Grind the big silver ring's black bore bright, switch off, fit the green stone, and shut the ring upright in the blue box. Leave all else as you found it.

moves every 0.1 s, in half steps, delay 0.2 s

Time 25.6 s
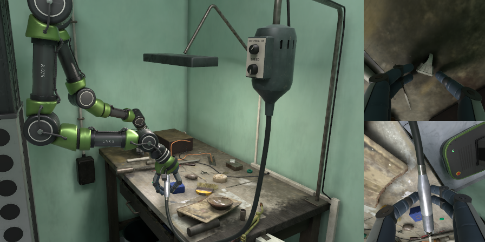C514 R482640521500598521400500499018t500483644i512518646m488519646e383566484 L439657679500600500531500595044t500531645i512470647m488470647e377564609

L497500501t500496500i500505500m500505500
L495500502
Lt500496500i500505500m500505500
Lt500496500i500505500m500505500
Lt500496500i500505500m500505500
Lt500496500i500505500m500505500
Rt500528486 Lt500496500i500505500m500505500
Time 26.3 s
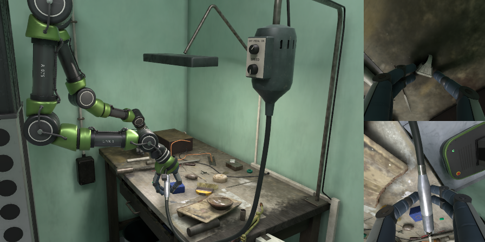C514 R482640521500598521400500499018t500483644i512518646m488519646e383566484 L439657679500600500531500595032t500526645i512477647m488477647e377564609

Lt500501500i500500499m500505500
Lm500505500
Lm500505500
Lm500505500
Li500499500m500505500
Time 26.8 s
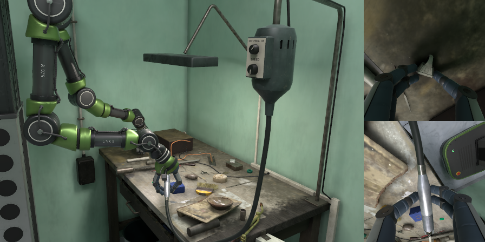C514 R482640521500598521400500499018t500483644i512518646m488518646e383566484 L439657679500600500531500595028t500525645i512478646m488483647e377564609

Lm500505500
Lm500505500
Lm500505500
Lm500505500
Lt500493498i500504499m500504498
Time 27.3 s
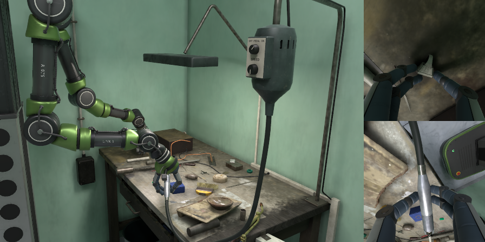C514 R482640521500598521400500499018t500483644i512518646m488518646e383566484 L439657679500600500531500595024t500526645i512477646m488491647e377564609

Lt500480493i500514496m500513493
Lt500499500i500500501m500501500
Lt500491497i500511497m500507497
L498492499t500481492i500523492m500512494
L498484499t500473486i500528488m500519488
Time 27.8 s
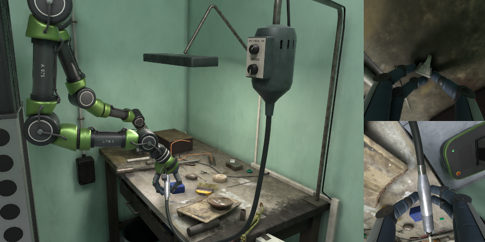C514 R482640521500598521400500499018t500483644i512518646m488518646e383566484 L439657679500600500531500595016t500521644i512476647m488500644e377564609

L498466499t500475488i500529488m500514492
L498448499i500532487
L498428499
L504418491501498498500
L525436456502492490500
